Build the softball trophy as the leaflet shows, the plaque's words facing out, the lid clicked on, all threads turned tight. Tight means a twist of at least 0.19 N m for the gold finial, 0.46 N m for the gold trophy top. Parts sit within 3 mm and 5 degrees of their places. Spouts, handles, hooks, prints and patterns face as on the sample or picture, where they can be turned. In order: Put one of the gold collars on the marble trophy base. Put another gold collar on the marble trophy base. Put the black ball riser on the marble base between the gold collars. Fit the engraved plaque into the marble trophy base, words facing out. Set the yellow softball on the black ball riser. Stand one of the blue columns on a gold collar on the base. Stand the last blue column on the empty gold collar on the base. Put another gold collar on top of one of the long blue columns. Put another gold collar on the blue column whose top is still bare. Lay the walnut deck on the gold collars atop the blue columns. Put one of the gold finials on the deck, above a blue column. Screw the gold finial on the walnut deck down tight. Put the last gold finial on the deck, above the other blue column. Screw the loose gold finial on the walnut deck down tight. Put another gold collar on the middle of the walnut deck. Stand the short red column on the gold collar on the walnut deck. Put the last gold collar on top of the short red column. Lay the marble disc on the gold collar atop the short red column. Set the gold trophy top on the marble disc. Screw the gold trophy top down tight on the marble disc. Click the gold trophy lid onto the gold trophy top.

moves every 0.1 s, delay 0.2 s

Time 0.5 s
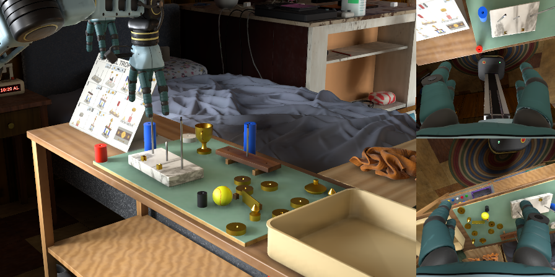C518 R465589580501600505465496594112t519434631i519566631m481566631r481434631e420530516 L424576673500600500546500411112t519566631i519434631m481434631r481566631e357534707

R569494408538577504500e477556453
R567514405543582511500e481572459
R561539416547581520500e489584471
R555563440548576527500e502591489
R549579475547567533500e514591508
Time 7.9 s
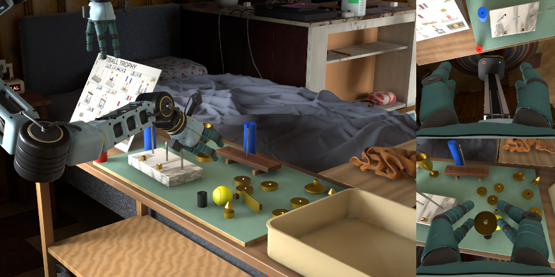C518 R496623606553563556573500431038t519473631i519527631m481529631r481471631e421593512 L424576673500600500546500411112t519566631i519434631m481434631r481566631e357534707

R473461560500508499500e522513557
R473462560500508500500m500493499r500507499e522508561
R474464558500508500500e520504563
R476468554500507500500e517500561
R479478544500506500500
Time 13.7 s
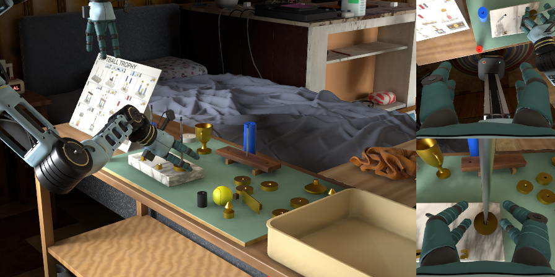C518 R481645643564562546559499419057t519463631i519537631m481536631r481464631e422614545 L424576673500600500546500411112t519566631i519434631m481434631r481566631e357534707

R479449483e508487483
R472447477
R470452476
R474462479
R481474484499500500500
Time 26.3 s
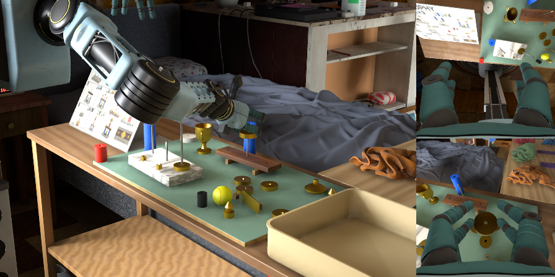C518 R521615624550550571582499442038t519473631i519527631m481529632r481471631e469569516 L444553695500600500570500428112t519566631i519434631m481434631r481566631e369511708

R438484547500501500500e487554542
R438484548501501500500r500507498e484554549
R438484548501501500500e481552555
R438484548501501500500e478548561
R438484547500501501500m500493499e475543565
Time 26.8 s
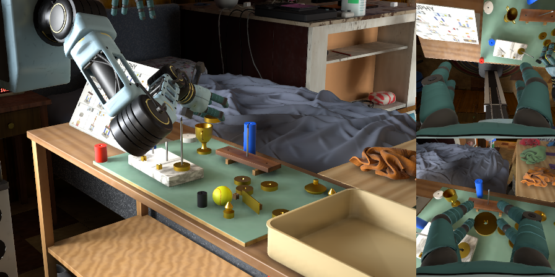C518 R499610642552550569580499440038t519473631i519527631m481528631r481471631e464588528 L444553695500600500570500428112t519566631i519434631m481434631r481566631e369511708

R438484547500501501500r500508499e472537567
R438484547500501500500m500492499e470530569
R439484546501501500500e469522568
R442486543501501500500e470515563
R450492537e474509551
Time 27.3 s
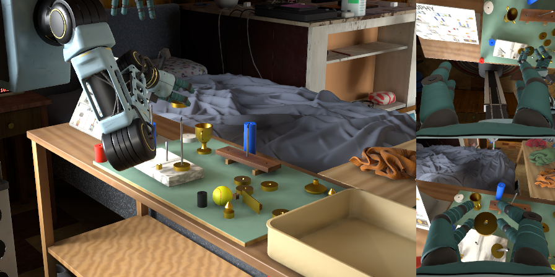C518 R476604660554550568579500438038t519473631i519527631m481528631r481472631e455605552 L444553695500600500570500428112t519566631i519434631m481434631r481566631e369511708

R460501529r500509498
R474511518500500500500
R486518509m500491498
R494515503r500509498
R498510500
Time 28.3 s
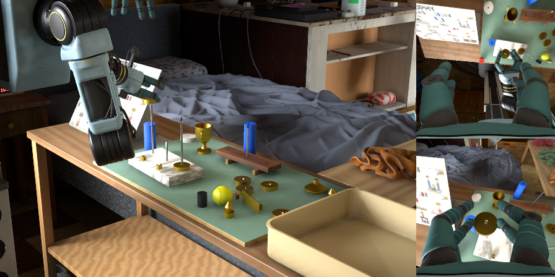C518 R457607675555550567578500437038t519473631i519527631m481528631r481472631e444609570 L444553695500600500570500428112t519566631i519434631m481434631r481566631e369511708

hold
R500500498
R501500498r500511498
hold
hold
Rm500489498
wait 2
R500503498
R500506497500500499500r500512497
R500510496m500489497
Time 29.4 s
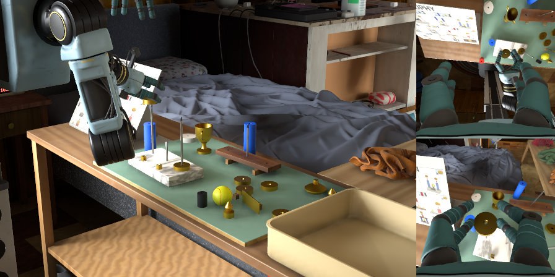C518 R457607675555550567578500437038t519473631i519527631m481528631r481472631e444609569 L444553695500600500570500428112t519566631i519434631m481434631r481566631e369511708

R500513497
R499521498m500488497e502500492
R499530499e502500491
R499538499e502500489
R500545499r500512497e500500489
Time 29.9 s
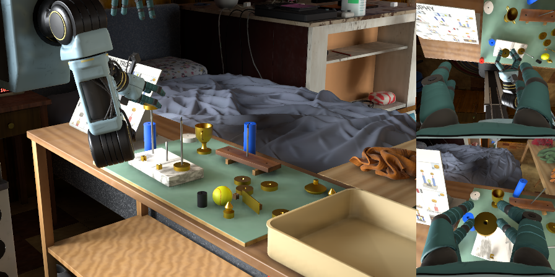C518 R457612674555550567578499437038t519473631i519527631m481528631r481472631e444609567 L443553695500600500570500428112t519566631i519434631m481434631r481566631e369511708

R500549498e499500490
R499551498e498500491
R499551498e497500494
R499549499m500487497e497500497
R499542499r500513497
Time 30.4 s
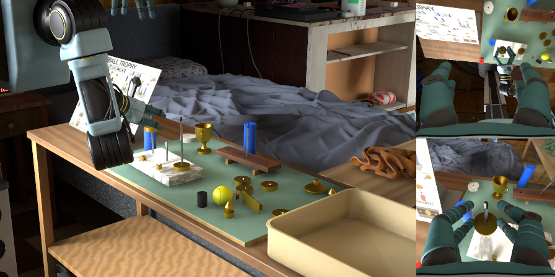C518 R457629674555549567578499437038t519473631i519527631m481528631r481472631e444609563 L444553695500600500570500428112t519566631i519434631m481434631r481566631e369511708

R499534499e491501499
R499525498e488502499
R499518498e487502499
hold
R499505499
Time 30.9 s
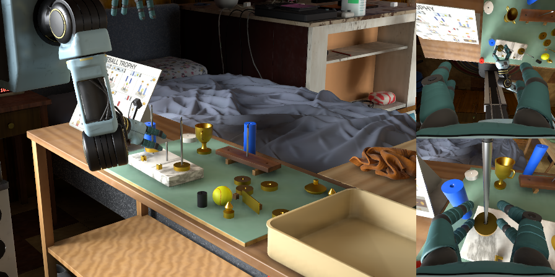C518 R457644674555550567578499437038t519473631i519527631m481528631r481472631e441610562 L444553695500600500570500428112t519566631i519434631m481434631r481566631e369511708

hold
Rm500486497
hold
hold
Rt500492500i500508500m500495499r500505498
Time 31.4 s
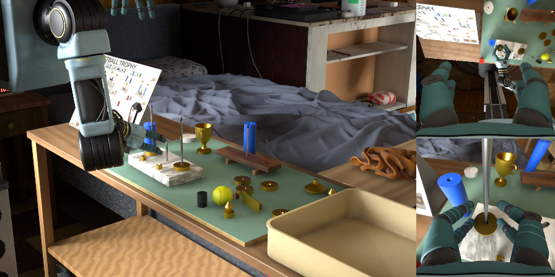C518 R457646674555550567578499437038t519473631i519527631m481528631r481472631e439610562 L444553695500600500570500428112t519566631i519434631m481434631r481566631e369511708

Rm500496499r500504498
Rm500497499r500503499
Rm500498499r500502499
Rm500499499r500501500
Rm500500499r500499500
Rm500501500r500499500
Rm500502500r500498500
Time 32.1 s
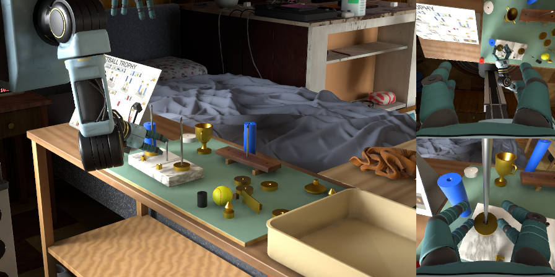C518 R457646674555550567578499437054t519465631i519535631m481529631r481471631e439610562 L444553695500600500570500428112t519566631i519434631m481434631r481566631e369511708

R500494499m500503500r500497500
R500484499m500504500r500496500
R500469497500499500500r500496501
R499453494499497501500m500503501
R499448487498492502500e517496485
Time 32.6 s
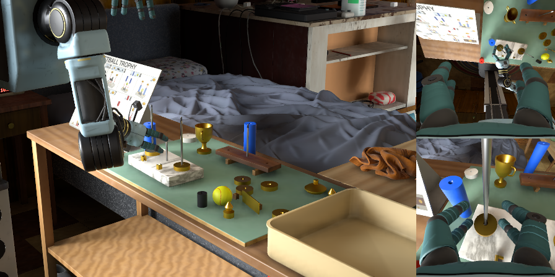C518 R457643674555550567578499437054t519465631i519535631m481533630r481467631e439610562 L444553695500600500570500428112t519566631i519434631m481434631r481566631e369511708

R499452477496486503500r500499500e530491475
R499467465493477504500
R499483454490469505500
R500496445487461505500
R501504439485456504500e582430440
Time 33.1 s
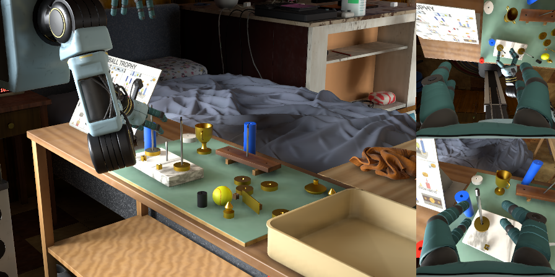C518 R457628667542555572587499450054t519465631i519535631m481535631r481465631e446608555 L443553695500600500570500428112t519566631i519434631m481434631r481566631e369511708

R505507436484454503500
R510508436483453502500
R516508437482454500500
R523508440482454498500
R527507442483455496500
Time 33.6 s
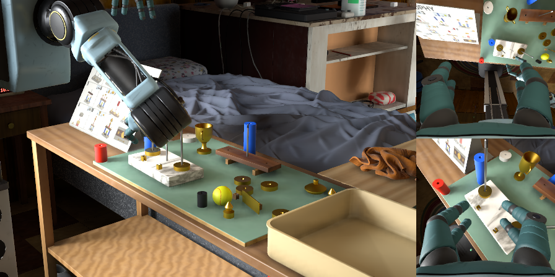C518 R457630645497571571600498506054t519465631i519535631m481535631r481465631e474584534 L444553695500600500570500428112t519566631i519434631m481434631r481566631e369511708

R530507445484454494500
R532507447485453493500
R534507450487452491500
R537507451488452490500
R540508452489452488500
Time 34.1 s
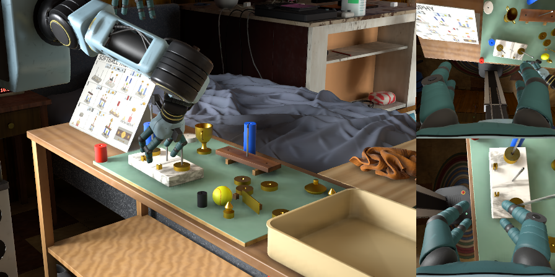C518 R466634623469585542579498562054t519465631i519535631m481535631r481465631e485561528 L444553695500600500570500428112t519566631i519434631m481434631r481566631e369511708

R541508454490454486500
R541509458492457486500
R537508464494463487500
R532507471496469489500
R524507478497478491500
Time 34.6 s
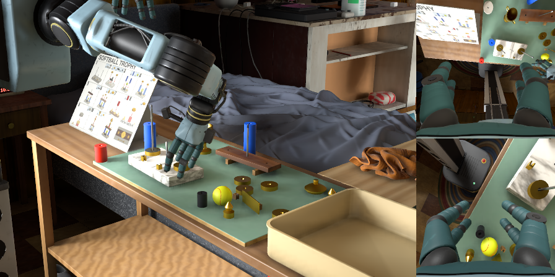C518 R481637605468594511530499595054t519465631i519535631m481535631r481465631e486558528 L444553695500600500570500428112t519566631i519434631m481434631r481566631e369511708

R516510486498486494500
R508510492
R503508497
hold
R499501500
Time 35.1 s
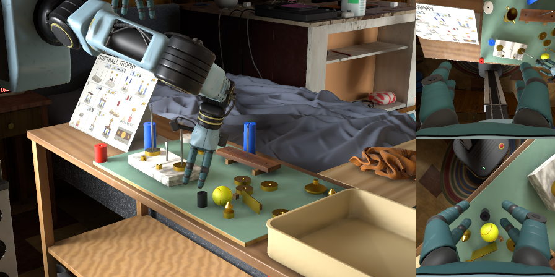C518 R489641598475597501505500600054t519465631i519535631m481535631r481465631e486558529 L444553695500600500570500428112t519566631i519434631m481434631r481566631e369511708

hold
hold
hold
hold
R498499501
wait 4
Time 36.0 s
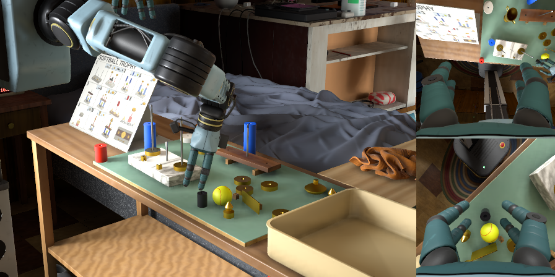C518 R489641598475597501505500600054t519465631i519535631m481535631r481465631e486558529 L444553695500600500570500428112t519566631i519434631m481434631r481566631e369511708

R498507499500499500500t500505500i500495500m500495500r500505500
R498514499
R498521499t500505500i500495500m500495500r500505500
R498524499t500504500i500495500m500495500r500505500
R498522500t500509498i500487497m500486497r500513497
R499518499t500502500i500498500m500498500r500503500
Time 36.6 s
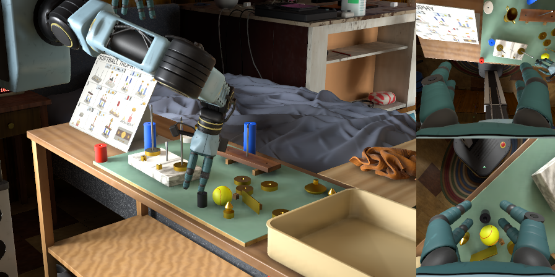C518 R489645598475597501504500600046t519469631i519531631m481531631r481469631e486560530 L444553695500600500570500428112t519566631i519434631m481434631r481566631e369511708

R499511500
Ri500504501m500504501
hold
hold
hold
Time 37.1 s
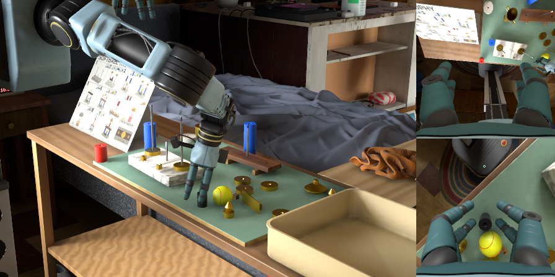C518 R489651598475597501504500600038t519473631i519527631m481527631r481474631e486563531 L444553695500600500570500428112t519566631i519434631m481434631r481566631e369511708

Rt500506500i500494500m500495500r500505500
Rt500511500i500490500
Rt500506500i500490500m500495500r500505500
Rt500506500i500495500m500495500r500505500
Ri500497500m500495500r500505500
Rt500504499i500496499m500495499r500505499
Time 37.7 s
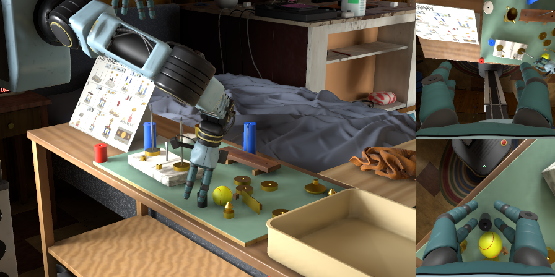C518 R489651598475597501504500600023t519481631i519520631m481523631r481477631e486563531 L444553695500600500570500428112t519566631i519434631m481434631r481566631e369511708

R498498500t500511496i500484494m500484494r500516494
R498490500t500499500i500500501m500498500r500502500
R497482501t500497501i500503501m500499500
R491477505500499499500m500499501r500501501
R483477510500497500500i500504501m500497500
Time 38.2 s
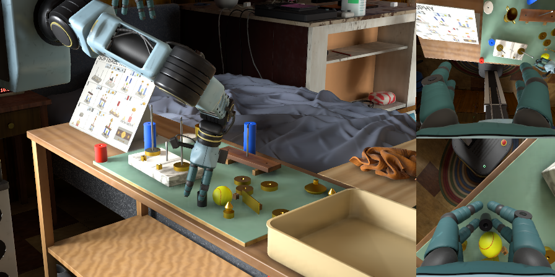C518 R489651598475597501504500600005t519489629i519509628m481518631r481482631e486563531 L444553695500600500570500428112t519566631i519434631m481434631r481566631e369511708

R469477519500494500500r500503500
R459478528500492500500
R452477538500490500500m500497499r500504499
R451476544500489500500
R454474551500489500500m500496499
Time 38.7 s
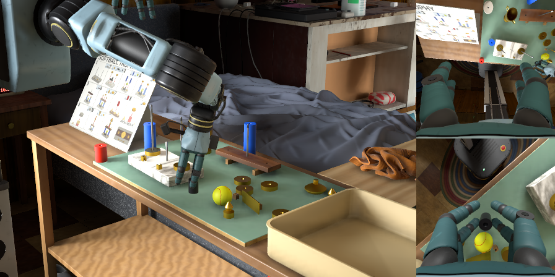C518 R482643603475597500500500600017t519483631i519516631m481518632r481481632e486562532 L444553695500600500570500428112t519566631i519434631m481434631r481566631e369511708

R460473555500488500500r500505498e508530555
R467473560500488501500e507527564
R475473563500487500500e505522571
R483473566500488500500m500495498e502515574
R490473567500488500500r500505498
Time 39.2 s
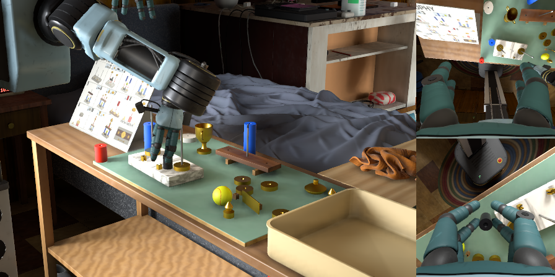C518 R466633621476597496485500599017t519483631i519517631m481518632r481482632e489573548 L444553695500600500570500428112t519566631i519434631m481434631r481566631e369511708

R497475566501489500500
R502478562501489500500m500495498
R504488551501491500500
R505498539m500494498
R504510524501496500500r500506498
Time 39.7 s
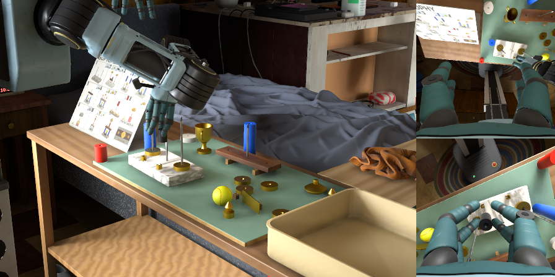C518 R462624646476597492470501595017t519483631i519517631m481518631r481482631e489577576 L444553695500600500570500428112t519566631i519434631m481434631r481566631e369511708

R503516512
R501514505
R500509501m500493498
hold
hold
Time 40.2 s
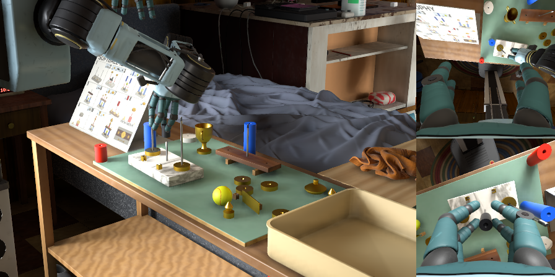C518 R464626657476597490464500593017t519483631i519517631m481518631r481482631e486577586 L444553695500600500570500428112t519566631i519434631m481434631r481566631e369510708

Rr500507498
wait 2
Rm500492498
hold
R500500498
hold
Rm500492498r500508498
hold
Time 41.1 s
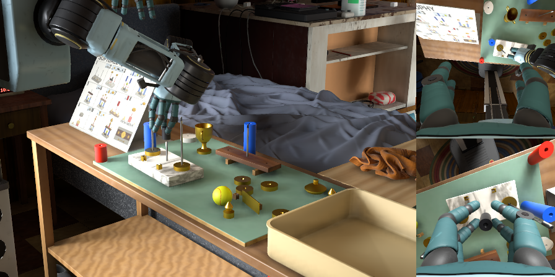C518 R464627657476597491464500593017t519483631i519517631m481518631r481482631e486577586 L444553695500600500570500428112t519566631i519434631m481434631r481566631e369511708

hold
R498503498500500499500
R498506497501500498500
R498510497m500491497
R499513498r500509498
R499521499
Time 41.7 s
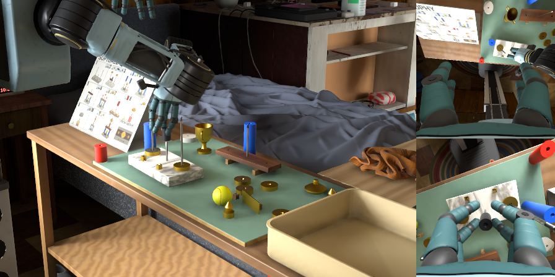C518 R464628656477597491464500593017t519483631i519517631m481517632r481482631e486577585 L444553695500600500570500428112t519566631i519434631m481434631r481566631e369511708

R499528499r500509497
R499532499
R499531499
R500525499r500509497
R499519499
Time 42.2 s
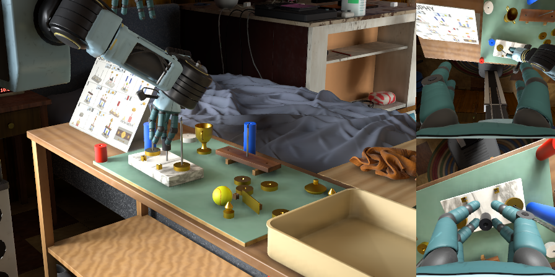C518 R464636656478597491464500593017t519483631i519517631m481517632r481483632e484580585 L444553695500600500570500428112t519566631i519434631m481434631r481566631e369511708

Rm500491496
Rr500510496
Rm500490496
hold
hold
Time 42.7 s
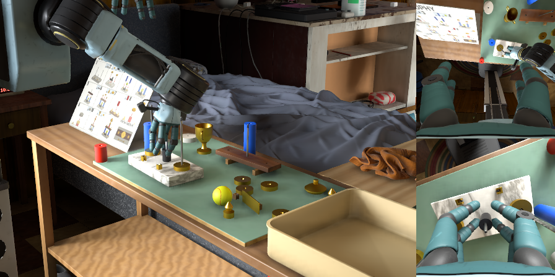C518 R464644656478597492464500593017t519483631i519517631m481517631r481483632e483582585 L444553695500600500570500428112t519566631i519434631m481434631r481566631e369511708

Rt500490500i500510500m500501498r500499498
Rm500502498r500497498
Rm500504498r500496498
Rm500504499r500495499
Rm500506501r500494501
Rm500505502
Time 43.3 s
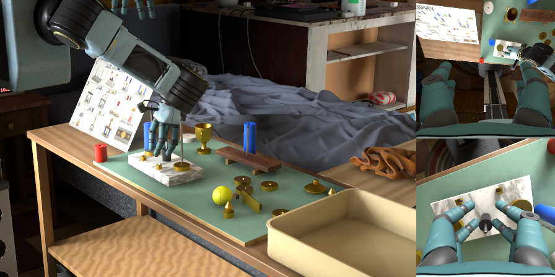C518 R464644656478597492464500593035t519474631i519525631m481520629r481480630e483582585 L444553695500600500570500428112t519566631i519434631m481434631r481566631e369511708

R500495499m500504502r500496502
R500485499
R500470499
R500453498
R500440495500498499500
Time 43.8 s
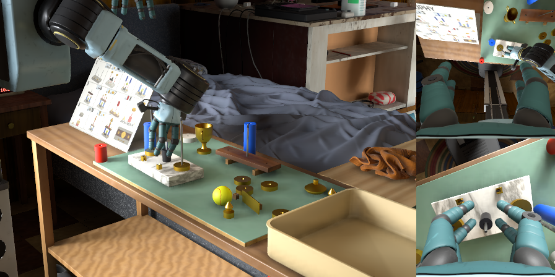C518 R464643656478597492464500593037t519473631i519526631m481526631r481474631e483582585 L444553695500600500570500428112t519566631i519434631m481434631r481566631e369511708

R501432491500496499500e516476499
R504432484500492499500e518473495
R507438475500487499500e522467487
R509453465500483498500e520471478
R511471456501479498500e517477468
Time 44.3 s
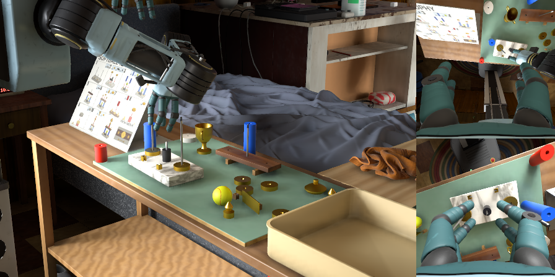C518 R464622654479598492461499592037t519473631i519526631m481526631r481473631e488575583 L444553695500600500570500428112t519566631i519434631m481434631r481566631e369511708

R513490451501476497500
R515505450501474497500
R517514451501474497500
R520518453502474498500
R522520455502474498500
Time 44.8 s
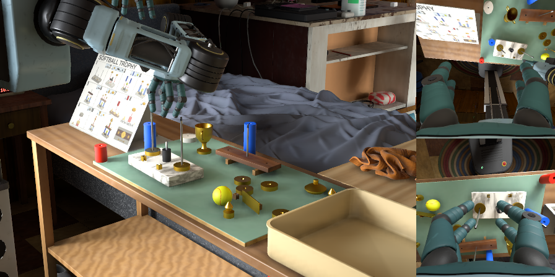C518 R469611639485598489439499579037t519473631i519526631m481526631r481473631e494567571 L444553695500600500570500428112t519566631i519434631m481434631r481566631e369511708

R525520457502474498500
R527520459502473498500
R529520462502474498500
R531520465503474498500
R533520467503474498500
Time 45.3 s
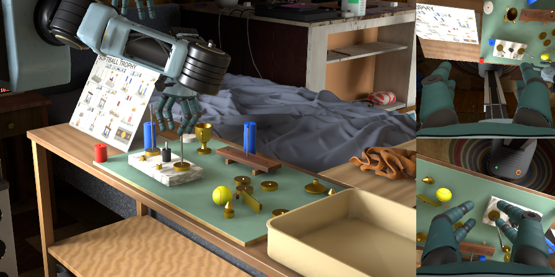C518 R478618623492599489416499554037t519473631i519526631m481526631r481473631e494564553 L444553695500600500570500428112t519566631i519434631m481434631r481566631e369511708

R536520468504474498500
R538519470504474498500
R540520472504474498500
R541519473503474499500
R542520475503474499500
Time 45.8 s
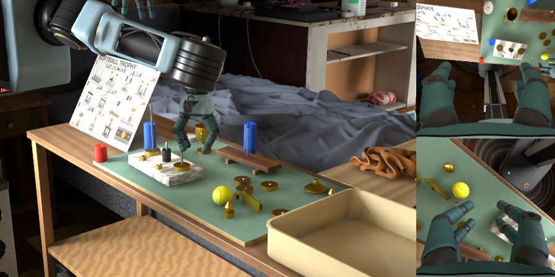C518 R491626610497600492402499522037t519473631i519526631m481526631r481473631e492559539 L444553695500600500570500428112t519566631i519434631m481434631r481566631e369511708

R543519476504474499500
R545519478504474499500
R546519478504474500500
R544518481503475500500
R540516484503478500500
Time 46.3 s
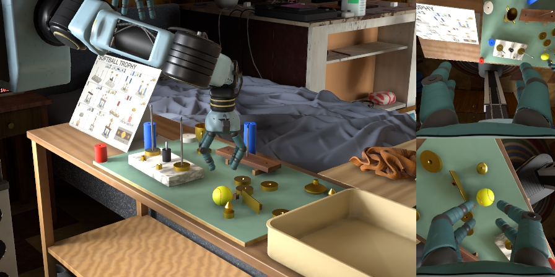C518 R508634601500600496401499488037t519473631i519526631m481526631r481473631e489556533 L444553695500600500570500428112t519566631i519434631m481434631r481566631e369511708

R531515488503483500500
R520515492502489499500
R510513496501494499500
hold
hold
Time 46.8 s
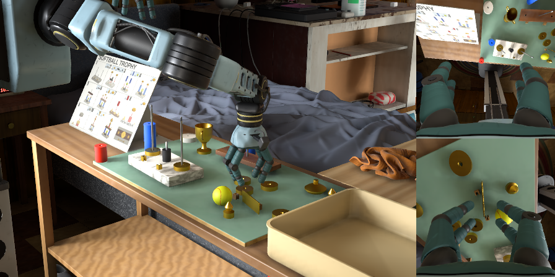C518 R522641595499600500407499462037t519473631i519526631m481526631r481473631e489557533 L444553695500600500570500428112t519566631i519434631m481434631r481566631e369511708

hold
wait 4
R498498501
hold
hold
hold
